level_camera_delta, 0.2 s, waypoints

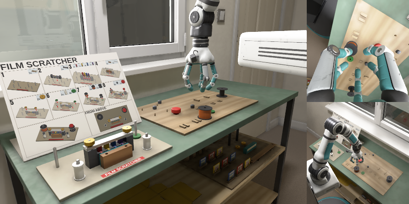R 170 208 868, -1 100 0, -21 0 98, 56, tips 0 -36 147, 34 -11 146, 21 29 147, -21 29 147, -34 -11 147. Base. Camera 1103, -1 29 96, 100 2 0

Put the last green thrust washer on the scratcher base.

R542515531501508499501t500500500i500500500m500500500r500500500l500500500 B500500500
